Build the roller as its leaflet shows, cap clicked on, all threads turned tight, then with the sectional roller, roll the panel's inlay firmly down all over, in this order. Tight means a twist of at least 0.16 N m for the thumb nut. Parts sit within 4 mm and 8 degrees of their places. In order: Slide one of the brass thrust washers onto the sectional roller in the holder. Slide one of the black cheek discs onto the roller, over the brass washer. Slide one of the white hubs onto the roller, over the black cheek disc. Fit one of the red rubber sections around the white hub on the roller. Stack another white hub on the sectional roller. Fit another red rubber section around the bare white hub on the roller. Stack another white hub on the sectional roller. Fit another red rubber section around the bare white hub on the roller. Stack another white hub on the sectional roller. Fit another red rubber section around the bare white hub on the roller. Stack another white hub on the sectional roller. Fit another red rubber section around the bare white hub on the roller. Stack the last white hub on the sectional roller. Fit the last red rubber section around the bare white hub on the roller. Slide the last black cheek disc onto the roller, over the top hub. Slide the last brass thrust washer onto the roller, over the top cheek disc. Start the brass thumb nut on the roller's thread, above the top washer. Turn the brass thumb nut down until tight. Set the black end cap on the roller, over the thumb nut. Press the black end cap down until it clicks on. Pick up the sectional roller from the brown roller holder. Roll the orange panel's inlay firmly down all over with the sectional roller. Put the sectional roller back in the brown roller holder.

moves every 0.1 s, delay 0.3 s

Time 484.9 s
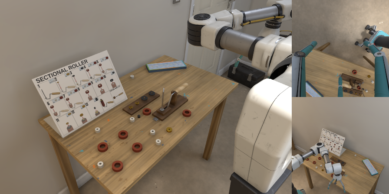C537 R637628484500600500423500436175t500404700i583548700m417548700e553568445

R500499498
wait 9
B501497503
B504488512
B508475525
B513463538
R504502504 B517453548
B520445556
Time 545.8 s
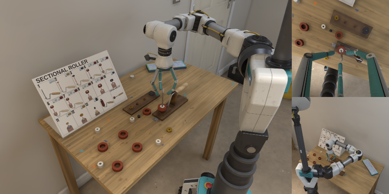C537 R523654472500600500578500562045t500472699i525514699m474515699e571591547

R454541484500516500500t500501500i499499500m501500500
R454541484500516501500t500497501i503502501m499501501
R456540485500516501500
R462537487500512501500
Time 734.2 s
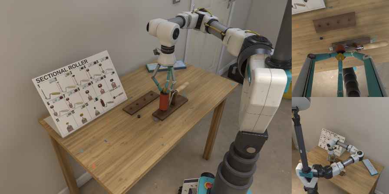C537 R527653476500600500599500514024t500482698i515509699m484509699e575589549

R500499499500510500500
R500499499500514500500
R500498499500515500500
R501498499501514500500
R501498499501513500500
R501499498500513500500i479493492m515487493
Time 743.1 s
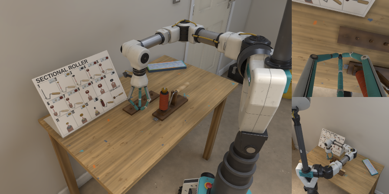C537 R496675469500600500587500550011t500488698i510506698m490506698e555599536

R539448507500486499500
R539451508500487499500
R537458507500489499500
R534467507500492500500
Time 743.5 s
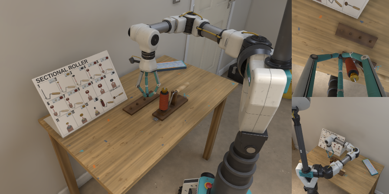C537 R507656471500600500577501564011t500488698i510506698m490506698e562591541

R528478505
R522486504
R515494501
R509497500501500499500
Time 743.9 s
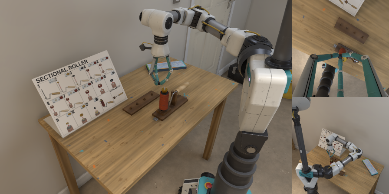C537 R520641474500600499568501574011t500488698i510506698m490506698e570586546

hold
R502499499
R501499499
hold
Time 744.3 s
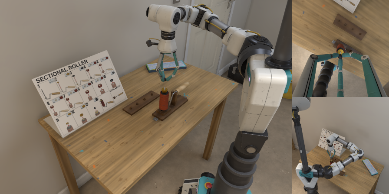C537 R526638476500600500567501575011t500488698i510506698m490506698e574585548

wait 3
R501506498e505502503
R501512498e506505504
R502518498e506508504
R501518499e506509504
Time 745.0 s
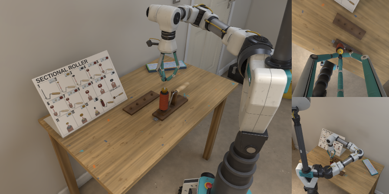C537 R527638476500600500567500575011t500488698i510506698m490506698e574584548

R501517499e506508504
R501514499
R501511498
R501509498
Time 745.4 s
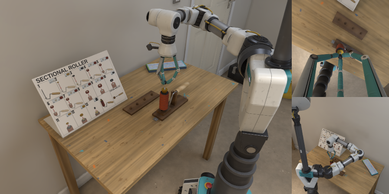C537 R527643476500600500567500575011t500488698i510506698m490506698e574586548

R500507499
R500506499i495496498
hold
R501501498t500503499i496497498m504498498
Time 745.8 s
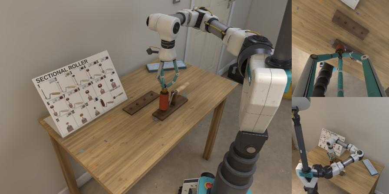C537 R527648476500600500567500575011t500488698i510506698m490506698e575588548

Rt500501500i499499500m501499500
Rt500499500i500501500m499500500
Ri501501500m499501500
Rt500498500i502501500m498501500
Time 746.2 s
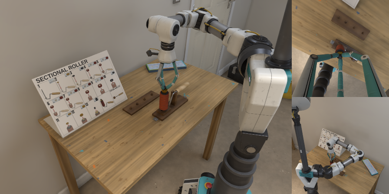C537 R527650476500600500567500575011t500487698i510506698m490506698e575589549

Rt500498500i502501500m498501500
Rt500498500i502501500m498501500
Rt500498500i502501500m498501500
Rt500498501i502501501m498501501
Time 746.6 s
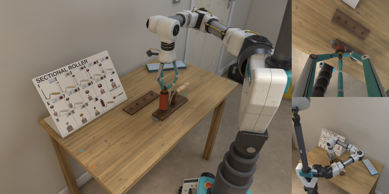C537 R527650476500600500567500575015t500486699i512507699m488507699e575589549

Rm498501501
hold
Rt500499500i501500500
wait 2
R500495499
R500490499
R500487499
R501487499
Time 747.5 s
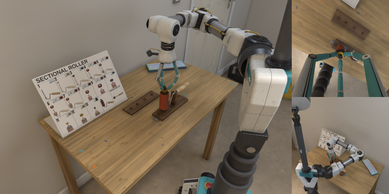C537 R527650476500600500567500575023t500482700i516509700m485509700e575589549

R501491499
hold
hold
Rt500503500i497499500m503498500
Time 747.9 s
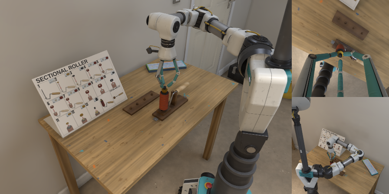C537 R527646476500600500567500575023t500482700i516509700m485509700e575587548

Rt500505500i495498500m504497500
Rt500505500m505497500
Rt500505500i496497500m505498500
Rt500505500i496497500m505498500
Rt500505500i496497500m505497500
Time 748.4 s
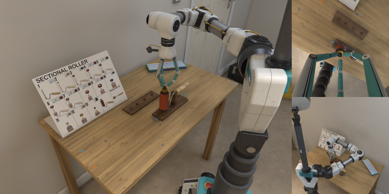C537 R527645476500600500567500575018t500484700i514508700m487507700e575587548

Rt500505500i495498500m504497500
Rt500505500i495498500m504497500
Rt500505500i495498500m504498500
R501500499t500504499i495497498m506497498
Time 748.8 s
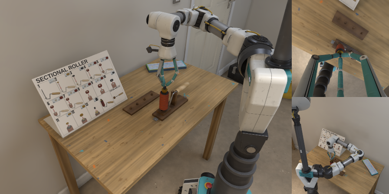C537 R527645476500600500567500575007t500490700i509505700m492505700e575587548

R501502499t500506498i493495497m508495497
R501504499
R501505499
R501505498
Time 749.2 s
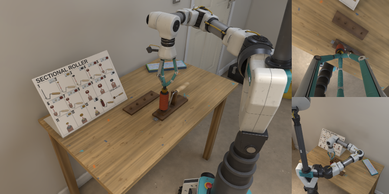C537 R527645476500600500567500575000t500494700i505504700m495503701e575587548

R501506499t500508497i489494496m511493496
R500508499500500500500
R500509499m511493495
R500510499
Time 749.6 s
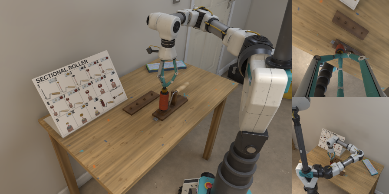C537 R527646476500600500567500575000t500495700i505503700m496503700e575588548

R500511499
hold
R500511500
hold
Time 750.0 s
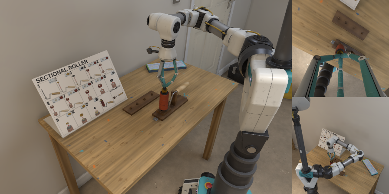C537 R527647476500600500567500575000t500495699i505503700m495503700e575588549

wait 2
R501507499
R501502499
R501494499
R501487499
